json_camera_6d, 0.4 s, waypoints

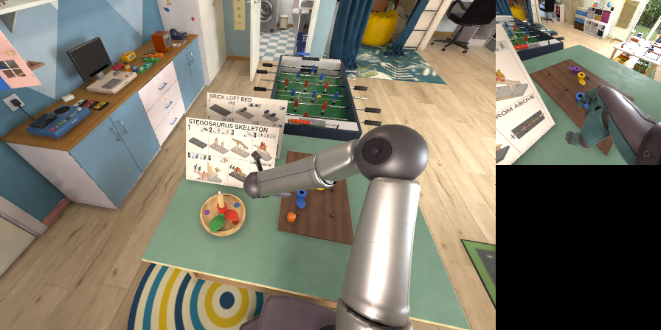R 111 83 833, -10 28 96, 97 -17 15, 37, tips 15 11 124, 15 83 125, 6 44 74, -10 40 66, -21 39 59. Base. Camera 811, 0 -68 -74
{"arm": {"position": [0.111, 0.083, 0.833], "rotation": [-0.200, -0.947, 0.251, 0.974, -0.165, 0.152], "gripper": 0.037, "thumb": [0.015, 0.011, 0.124], "index": [0.015, 0.083, 0.125], "middle": [0.006, 0.044, 0.074], "ring": [-0.010, 0.040, 0.066], "little": [-0.021, 0.039, 0.059]}, "base": [0.000, 0.000, 0.000]}

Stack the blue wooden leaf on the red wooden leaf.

{"arm": {"position": [0.235, 0.110, 0.915], "rotation": [-0.076, -0.973, 0.218, 0.996, -0.065, 0.058], "gripper": 0.037, "thumb": [0.015, 0.011, 0.124], "index": [0.015, 0.083, 0.125], "middle": [0.006, 0.044, 0.073], "ring": [-0.010, 0.040, 0.066], "little": [-0.021, 0.039, 0.059]}, "base": [0.000, 0.000, 0.000]}
